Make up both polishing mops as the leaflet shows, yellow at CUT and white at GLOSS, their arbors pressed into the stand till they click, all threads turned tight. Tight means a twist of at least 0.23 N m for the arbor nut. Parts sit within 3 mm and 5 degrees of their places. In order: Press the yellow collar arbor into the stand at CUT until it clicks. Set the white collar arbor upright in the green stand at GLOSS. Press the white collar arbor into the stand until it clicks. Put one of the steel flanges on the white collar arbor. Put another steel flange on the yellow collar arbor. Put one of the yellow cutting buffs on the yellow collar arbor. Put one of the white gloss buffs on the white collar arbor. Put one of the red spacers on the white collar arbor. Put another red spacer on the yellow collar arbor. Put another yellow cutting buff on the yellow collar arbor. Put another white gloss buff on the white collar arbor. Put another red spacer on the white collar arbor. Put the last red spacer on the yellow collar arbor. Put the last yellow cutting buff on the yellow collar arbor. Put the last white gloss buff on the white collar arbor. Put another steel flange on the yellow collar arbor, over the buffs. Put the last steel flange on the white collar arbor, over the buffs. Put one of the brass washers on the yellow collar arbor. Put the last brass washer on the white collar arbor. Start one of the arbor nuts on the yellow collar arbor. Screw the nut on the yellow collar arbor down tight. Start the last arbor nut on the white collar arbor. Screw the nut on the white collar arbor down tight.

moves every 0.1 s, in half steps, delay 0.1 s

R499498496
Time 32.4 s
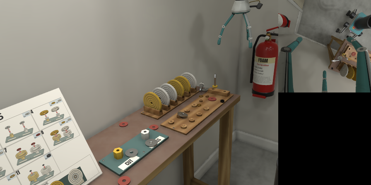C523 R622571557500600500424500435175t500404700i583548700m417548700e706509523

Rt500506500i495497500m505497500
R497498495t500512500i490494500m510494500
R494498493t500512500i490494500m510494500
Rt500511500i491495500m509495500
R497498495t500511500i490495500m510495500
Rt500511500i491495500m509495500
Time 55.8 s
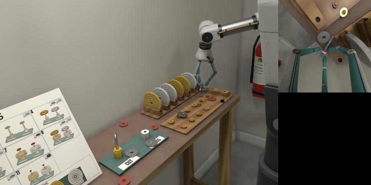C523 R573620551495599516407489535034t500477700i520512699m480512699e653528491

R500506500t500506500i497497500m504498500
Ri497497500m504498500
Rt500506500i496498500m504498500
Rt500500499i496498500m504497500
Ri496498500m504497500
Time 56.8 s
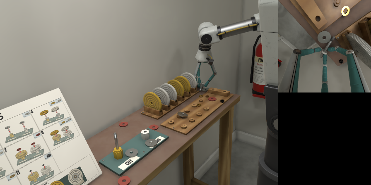C523 R573622551496599516407490534022t500479699i516510699m489507700e652529491

R502472498t500504499i496498499m504497498
R500462498t500509497i490494496m508495496
R500456498t500514496i485491495m512491494
R500454498m511490494
R500464498i491494497m510489495
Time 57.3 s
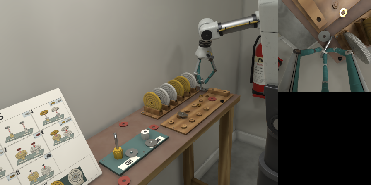C523 R573617551496599516407490534014t500481699i510506697m494506699e653528492

Ri492494497
Rm509488495
hold
hold
R499474496
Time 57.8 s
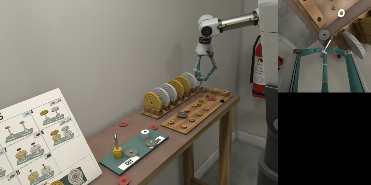C523 R573613551496599516407490534014t500481699i510506698m493506699e654526492

R496450493500498500500
R487408489500494500500i493493497m508487496
R476378477500490498500
R457362463500486498500
R441364446499482496500e476466520
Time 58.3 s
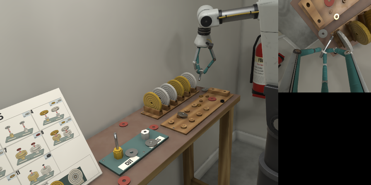C523 R571600550495599516405490531014t500480699i510506698m493505699e655523493

R421378432499478496500e458474524
R408394420499476496500i494493497m508487495
R396414411499474496500
R388428404499472496500
R383444399499470494500
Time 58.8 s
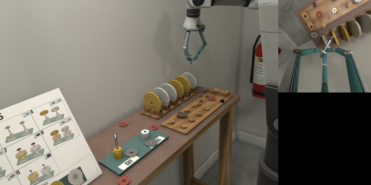C523 R554578536495599515402493516014t500480699i510505698m493505699e646518497

R380458396499470496500i495494497m507487495
R378472394499470496500
R378484394499470496500e389510509
R378496394499470496500e386510503
R378506394499472496500e383506498
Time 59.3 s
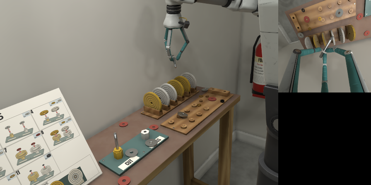C523 R530572516495599513400496496014t500480699i510505697m493505699e625521501

R378520394499472496500e388492497
R378530396500472498500e389494490
R383546399500470498500
R388560402500472498500i496493498
R395576409500472498500
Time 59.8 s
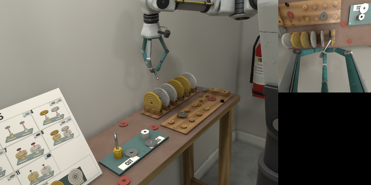C523 R504579494495599512403498474014t500480699i510505697m493505699e597522498

R403592415500474498500
R416610427500476498500
R431624440500480500500
R453628455500484500500
R471624472500488502500
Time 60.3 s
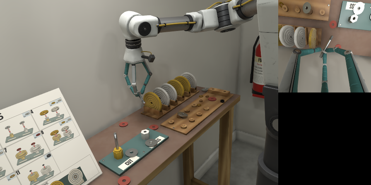C523 R488601480496599511408500460014t500480699i510505698m493505699e581532489

R486596485
R494566493500496502500
R499540496t500513496i496493497m506488496
R499526496
R500520498
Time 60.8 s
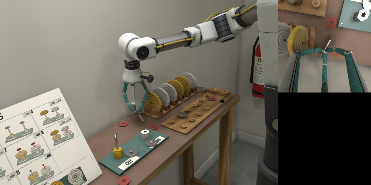C523 R486615479495599510410500457014t500480699i510505697m493505699e580538486

R498518502
R499520504
R499520504
R498522502
R498520502
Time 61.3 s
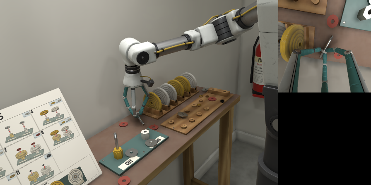C523 R486619480495599510410500457014t500480699i510505697m493505699e580540485

R500514502
Ri498493499
hold
hold
R500500498
hold
